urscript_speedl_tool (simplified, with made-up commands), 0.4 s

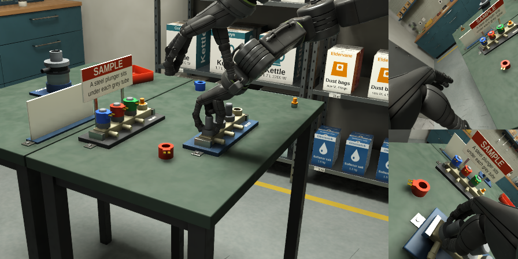R 42 397 1001, -1 100 0, -88 0 47, 25, tips 9 20 104, 20 57 105, 5 58 105, -8 35 47, -18 35 43. L 17 187 724, 0 100 0, 95 0 -32, 81, tips 13 10 103, 18 -89 104, 3 -90 105, -11 -90 102, -24 -88 86. Base. Camera 447, 1 37 93, 100 -2 0

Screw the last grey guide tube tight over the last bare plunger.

right: speedl(in_tool([0.000, -0.001, -0.006, 0.00, 0.00, 0.00]), a=5)
right: rq_move(169)
right: set_thumb([-0.020, -0.071, 0.025])
right: set_index([0.007, 0.040, 0.011])
right: set_middle([0.001, 0.041, 0.014])
right: set_ring([0.003, -0.001, 0.001])
right: set_little([-0.001, -0.003, 0.001])
left: speedl(in_tool([0.000, 0.000, 0.000, 0.00, 0.00, 0.00]), a=5)
left: rq_move(0)
left: set_thumb([0.000, 0.000, 0.000])
left: set_index([0.000, 0.000, 0.000])
left: set_middle([0.000, 0.000, 0.000])
left: set_ring([0.000, 0.000, 0.000])
left: set_little([0.000, 0.000, 0.000])
set_base([0.000, 0.000, 0.000])
